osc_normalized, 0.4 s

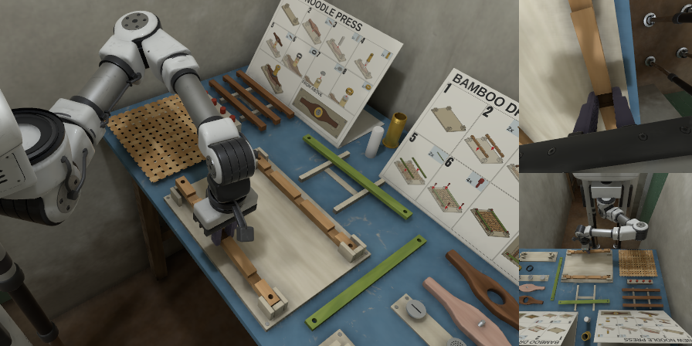R 501 -136 53, 0 10 -99, -100 0 0, 21. Base. Camera 217 -552 739, 47 53 -71, 79 -61 7

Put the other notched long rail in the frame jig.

[-0.001, -0.021, -0.047, 0.000, 0.000, 0.000, 0.99, 0.000, 0.000, 0.000]
